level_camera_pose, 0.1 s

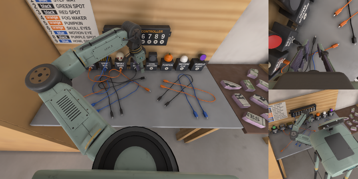R 42 443 498, 23 97 12, 48 -1 -88, 26. Base. Head 1 53. Camera 539, 0 80 60, 100 0 0
R511611375523597512548499412026 B500500500 E500500

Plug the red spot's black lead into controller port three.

R512615374525597507529499404026
